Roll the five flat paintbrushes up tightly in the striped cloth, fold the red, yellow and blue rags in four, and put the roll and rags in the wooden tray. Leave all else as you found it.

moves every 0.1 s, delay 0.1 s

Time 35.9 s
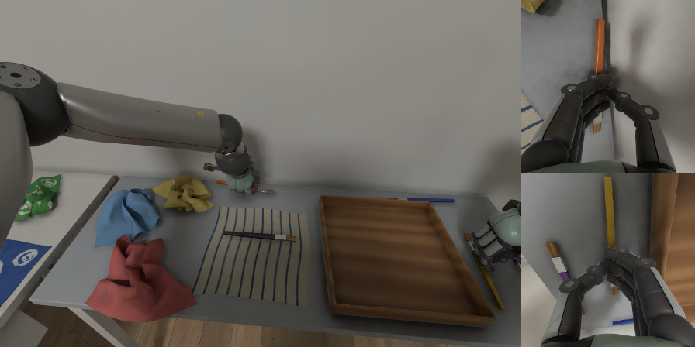C541 R632631331500600500402500519000t500494645i523503646m500508648r477503646e642538261 L490631394505582557520443580000t500509645i523497646m500495647r477498646e428535322

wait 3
Rt500502499
hold
hold
L499500497500499499500m500502499
L499500494500498499500
L498500492500498499500
L498501490500498499500t500498499
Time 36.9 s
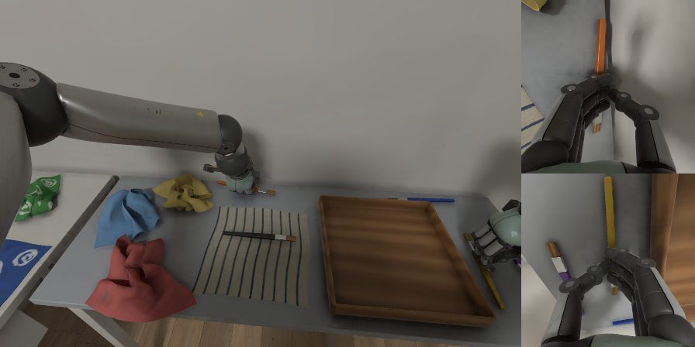C541 R632631331500600500402500519000t500493645i523503646m500508648r477503646e642538261 L490631393505582557519443580000t500509645i523497646m500495647r477498646e428535322

L498501489500497498500
L498502490500497498500
L498503491500498498500
L498504490500498498500
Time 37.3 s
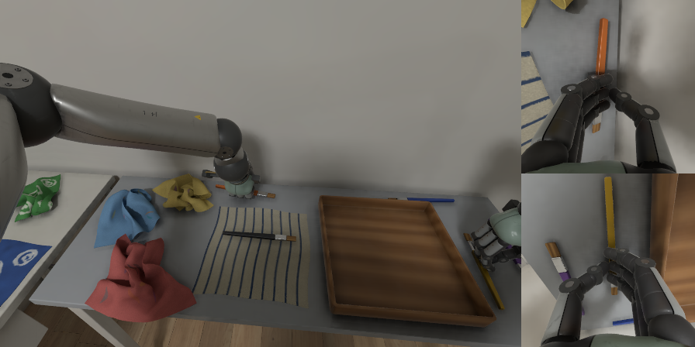C541 R632631332500600500402500519000t500493645i523503646m500508648r477503646e642538261 L490632389505582558514442580000t500510645i523497646m500496646r477498646e426535322

L498504489499497499500
L498505489499497499500t500497498m500499500
L498505490499498498500t500497498m500498500
L498506490499498498500t500497498
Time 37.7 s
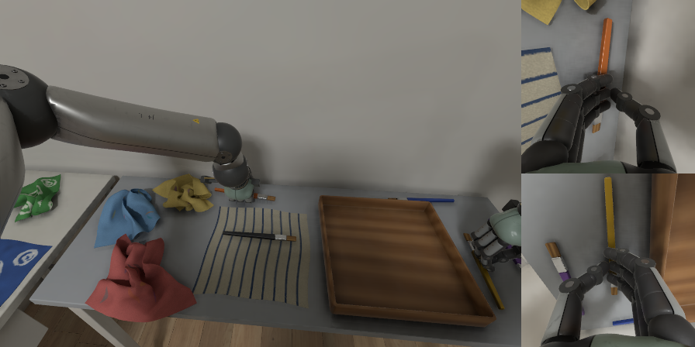C541 R632631332500600500402500519000t500493645i523503646m500508648r477503646e642538261 L489632386504581558510442581000t500511645i523498646m500498645r477499645e425536322

L498506491499498499500m500497501
L498506492
L498505495499499500500t500497499m500496502
Lm500495502
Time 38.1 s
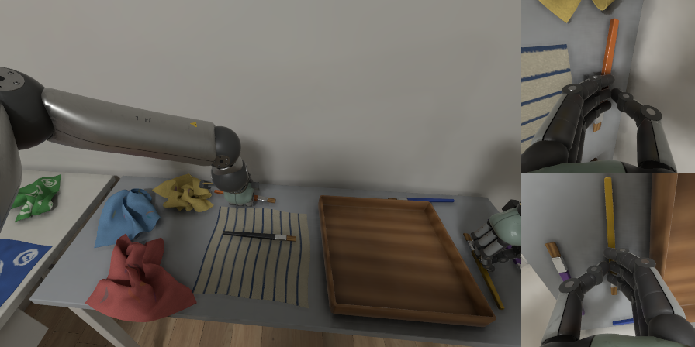C541 R632631332500600500402500519000t500493645i523503646m500508648r477503646e642538261 L489632383505581558506442581000t500512645i523500645m500499644r477500645e424536321

hold
Lt500498498
hold
Lm500494502
Lt500498499
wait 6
Lt500499499
hold
hold
L498501499
L498497499
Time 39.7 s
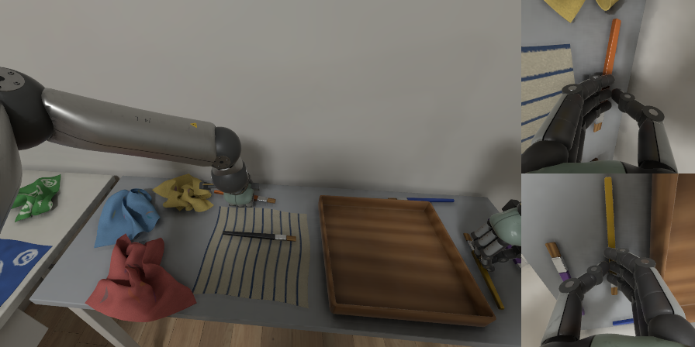C541 R632631332500600500402500519000t500493645i523503646m500508648r477503646e642538261 L489633383504582558506442581000t500513643i523500645m500499644r477500645e424536321

L498491497498500500500m500494503
R499499499 L498486496495500501500t500497499m500496501
L499487496491500501500t500496499i500501500m500501500r500501500
R499500499 L499491497488500501500t500495500r500501500
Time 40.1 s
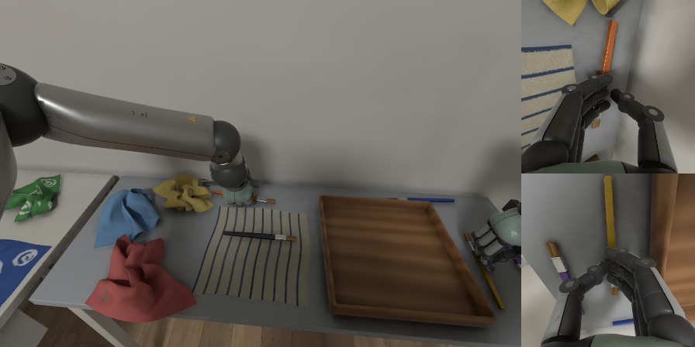C541 R632631331500600500402500519000t500493645i523503646m500508648r477503646e642538261 L489630381504584554506446584001t500512643i523498646m500493646r477498646e424534320

L499494498486500502500t500505502i500498501m500499501r500498501
L499494497486500502500t500503502m500499501
Rm500497499 L499495496486500501500t500501502m500500501
L499495496486500501500t500499501m500501500
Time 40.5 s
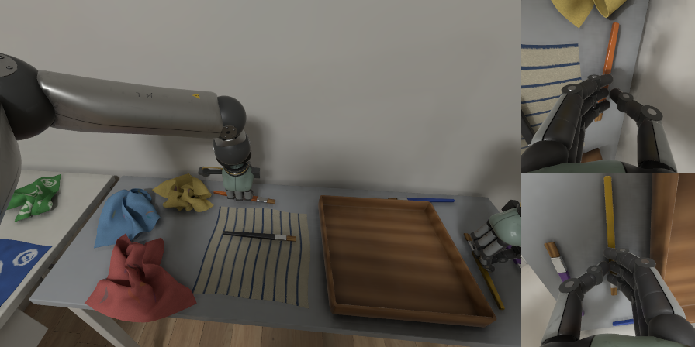C541 R632631332500600500402500519000t500493645i523503646m500508648r477503646e642538261 L489627380502593537507463593001t500512644i523497646m500493647r477497646e427532321

R499500499 L499495495485500501500t500497500
L499495495486500502500t500496500m500502500
L499495496486500502500t500496500
R499500499 L499495496486500501500t500496500
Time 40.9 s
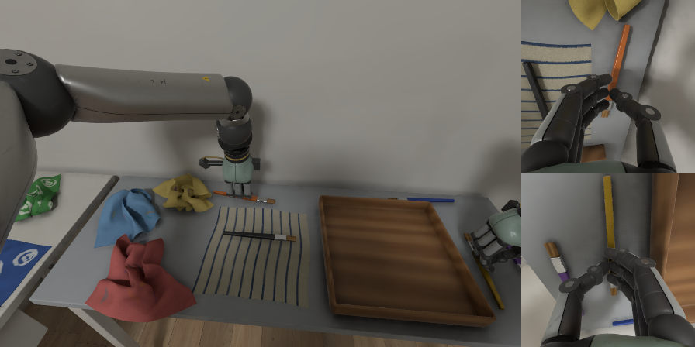C541 R632631332500600500402500519000t500493645i523503646m500508648r477503646e642538261 L489625378501599516508484598000t500510645i523496647m500494647r477496646e433532322

R499500499500500499500 L499496497489500501500t500497499i500501500m500503499r500501500
L499497498494500501500t500495498i500502499m500505498r500503499
Rm500497499 Lt500497498i500501499m500504498r500501499
L499499499
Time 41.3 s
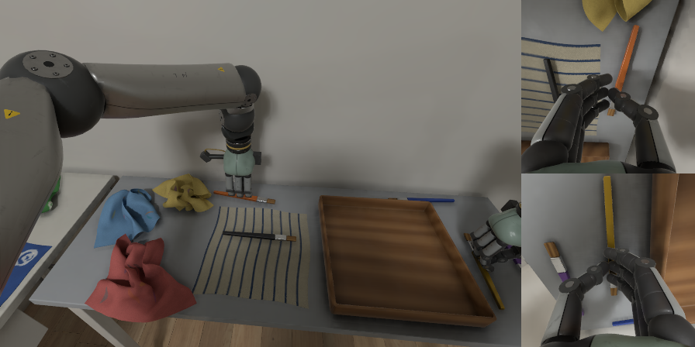C541 R632631332500600500402500519000t500493645i523503646m500507647r477503646e642538261 L489624376500600500508500600000t500508645i523497647m500494648r477497646e441532323

Lt500498499
hold
hold
Rt500502499
hold
Rm500498499 L500500499
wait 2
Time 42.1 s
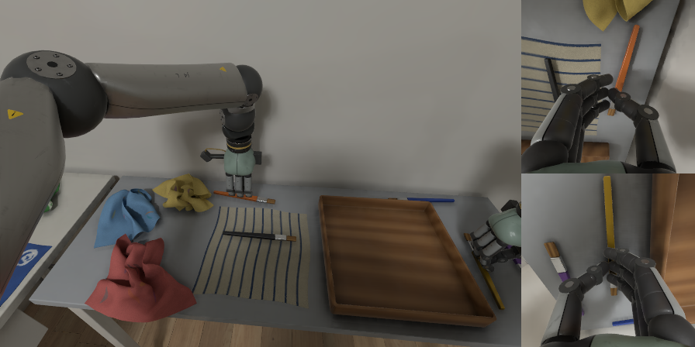C541 R632631332500600500402500519000t500493645i523503646m500508647r477503646e642538261 L489624376499600500508500600000t500508645i523498646m500494647r477498646e441532323

hold
R499501499
R499502499 Lt500498499m500503499
R500503499
R500499499t500501499
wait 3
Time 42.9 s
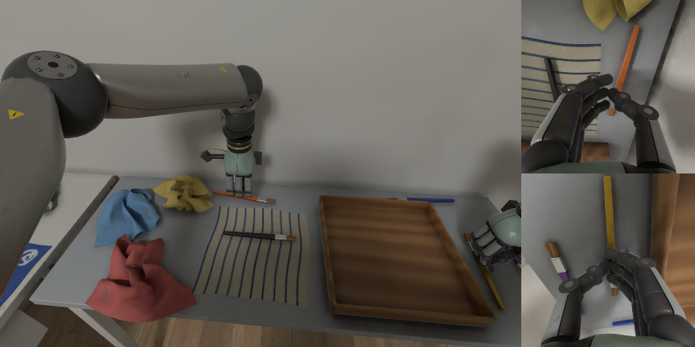C541 R632631332500600500402500519000t500493645i523503646m500508647r477503646e642538261 L489624376499600500508500600000t500508645i523498646m500494647r477498646e442532323

Rt500502499
Lm500504498
hold
R501499499
R503500498 Lm500503499
R505500498500499500500m500497499
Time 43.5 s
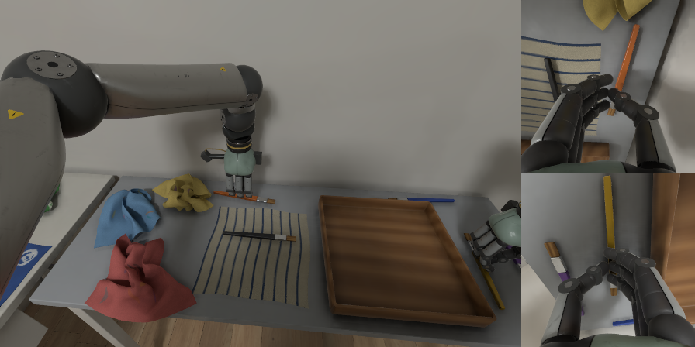C541 R633631332500600500402500519000t500493644i523503646m500508647r477503646e642538261 L489624376499600500508500600000t500508645i523498646m500494647r477498646e441532323

R506500498
R506500499500499500500
R506500499500499500500
R506500498
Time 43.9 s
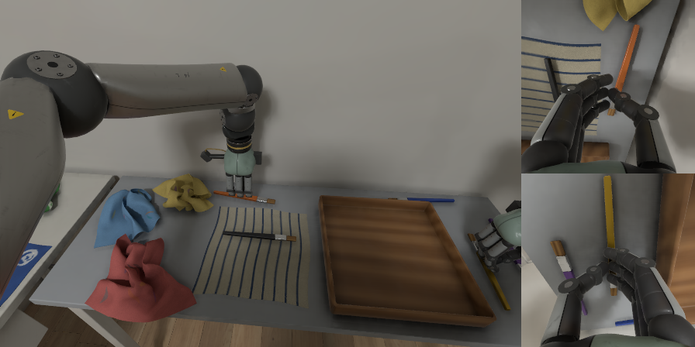C541 R635631331500600500402500518000t500493644i523503646m500508647r477503646e642538260 L489624376499600500508500600000t500508645i523498646m500494647r477498646e442532323

R506500498500499500500
R505500498
hold
hold
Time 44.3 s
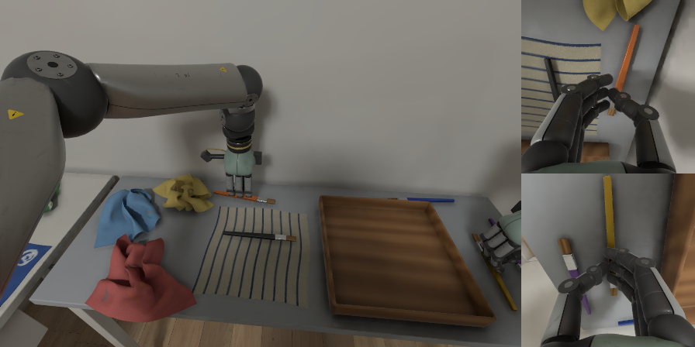C541 R638631331500600500401500517000t500493644i523503646m500507647r477503646e642539260 L489624376499600500508500600000t500508645i523498646m500494647r477498646e442532323

R500500499
hold
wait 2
R499495499m500497499
R499489500t500503499
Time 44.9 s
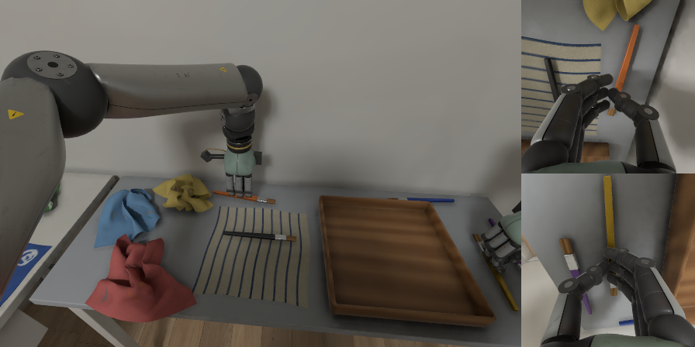C541 R638631331500600500401500517000t500493644i523503646m500508647r477503646e642539260 L489624376499600500508500600000t500508645i523498646m500494647r477498646e442532323

R498480504501499500500
R498474508501497499500
R498480508502492498500
R498489507503487498500t500502499
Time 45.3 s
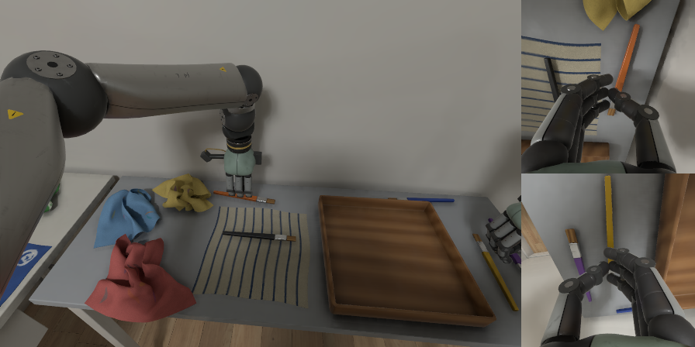C541 R638623334500600501401500513000t500493644i523503646m500508647r477503646e642536260 L489624376499600500508500600000t500508645i523498646m500494647r477498646e441532323

R499493506504484498500
R498494507505483497500
R498494508505484497500
R498494509505484497500e499496500
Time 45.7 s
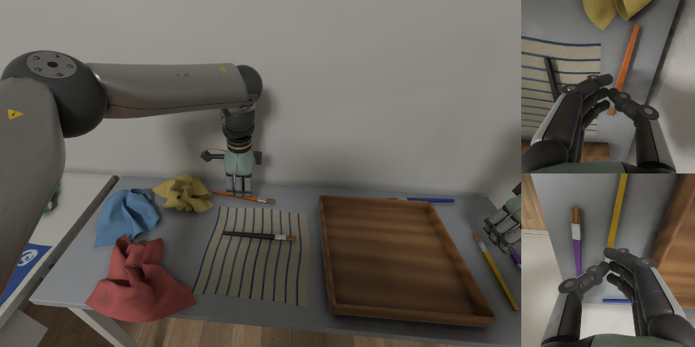C541 R638621337503600508401504490000t500493644i523503646m500508647r477503646e642535259 L489624376499600500508500600000t500508645i523498646m500494647r477498646e441532323

R498494510505483497500e498495502
R498494510504484497500
R498494510504484498500
R498494511505484498500
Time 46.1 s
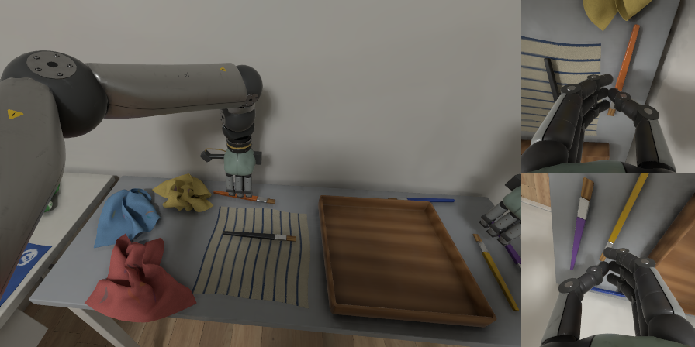C541 R637618342504599515406509466000t500493644i523503646m500508647r477503646e642534258 L489624376499600500508500600000t500508645i523498646m500494647r477498646e441532323

R498495510505484497500
R498496510505484497500e501505501
R497496511505484497500e501505501
R498497511505484497500e500503502
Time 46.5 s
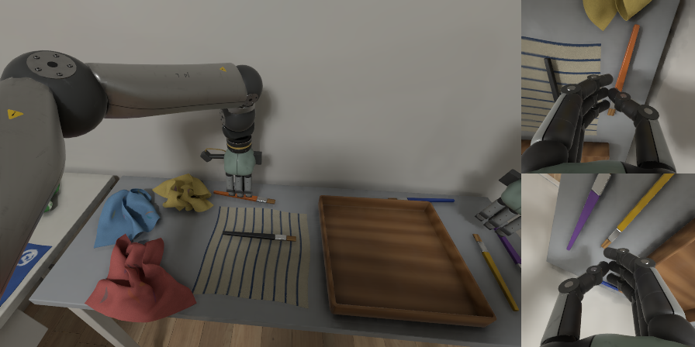C541 R637617347503597523418516445000t500493644i523503646m500508647r477503646e642535257 L489624376499600500508500600000t500508645i523498646m500494647r477498646e441532323

R497497511505485495500e500504503
R496497513506486493500e500506504
R496498513506486493500e500505504
R496500513505486493500e500506504
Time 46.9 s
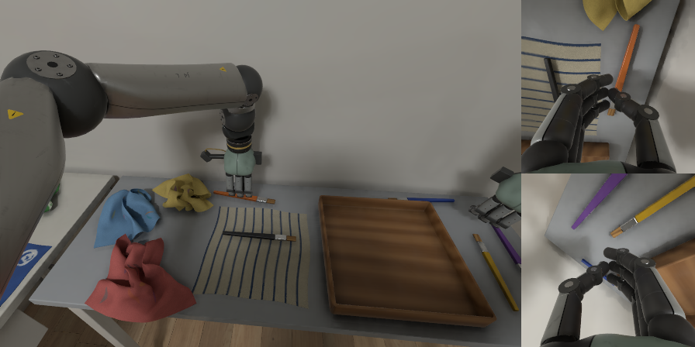C541 R635616353505595531434526430000t500493644i523503646m500508647r477503646e643537258 L489624376499600500508500600000t500508645i523498646m500494647r477498646e441532323

R495500514506485493500e500507504
R495500514506485493500e500506503
R496500514506485492500
R495501514506486492500
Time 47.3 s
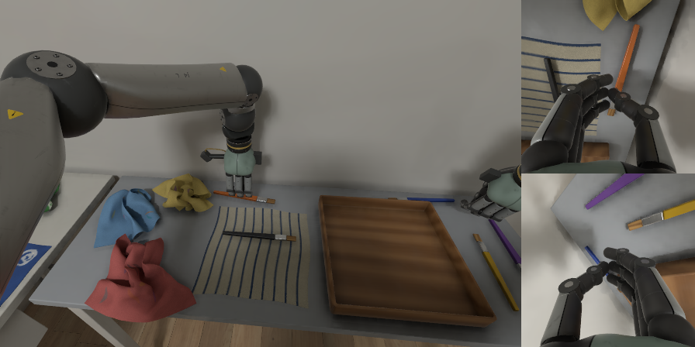C541 R634617360507591540454538420000t500493644i523503646m500508647r477503646e643539258 L489624376499600500508500600000t500508645i523498646m500494647r477498646e441532323

R495501514506486493500e501509502
R496501514506486493500
R496502513506485493500
R495501514506485493500
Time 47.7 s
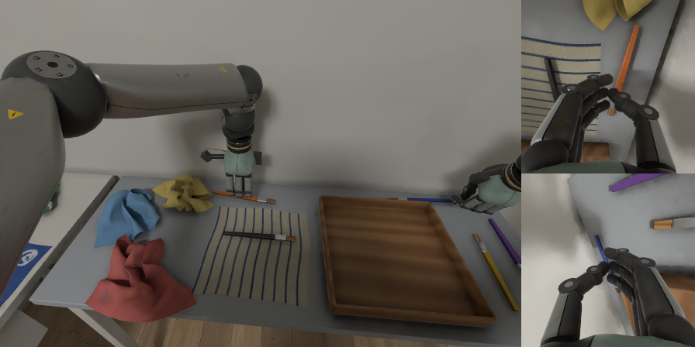C541 R632618366507587549477549416000t500493644i523503646m500508647r477503646e643542259 L489624376499600500508500600000t500508645i523498646m500494647r477498646e441532323

R496500512505487493500
R497500510505490494500
R497500507504492496500
R498500503502495498500
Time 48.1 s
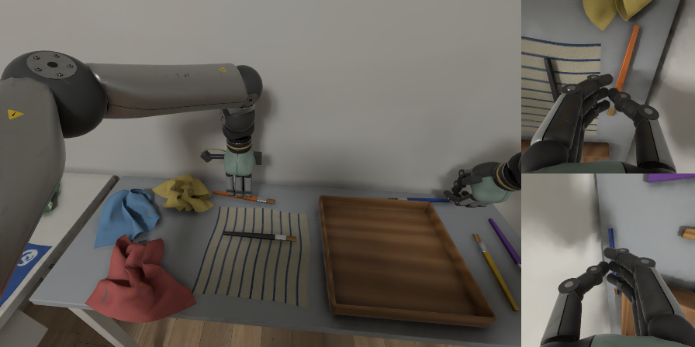C541 R631619372505583556497556417000t500493644i523503646m500508647r477503646e644543259 L489624376499600500508500600000t500508645i523498646m500494647r477498646e441532323

R499499501
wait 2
Lr500499501
Lt500507503i500486505m500494502r500486505
Lt500525507i500454508m500473505r500462508
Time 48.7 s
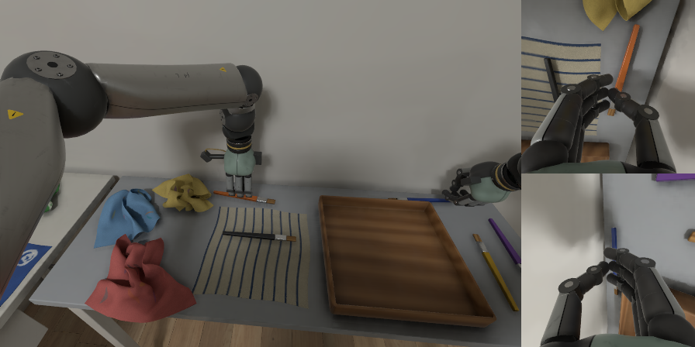C541 R631619373504582557500557418000t500493644i523503646m500508647r477503646e644544259 L489624376499600500508500600000t500508645i523498646m500494647r477497646e441532323

Lt500549506i500420495m500452505r500428498
Lt500553500i500423483m500441497r500424486
Lt500544495i500449480r500438475
Lt500528493m500476494r500466480
